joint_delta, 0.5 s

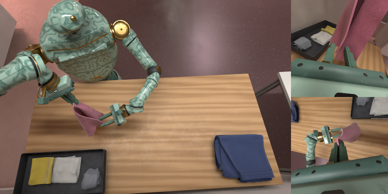R joints 131 28 -75 95 -115 119 35, 476 -71 457, 35 22 -91, 0 -97 -23, 3. L joints 63 27 -48 94 125 -63 -31, 532 -22 234, 3 -96 -26, -100 -3 1, 27. Torso joints 278. Base. Camera 798 130 1108, -34 13 -93, 35 94 0

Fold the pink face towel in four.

R499501501501500499501497
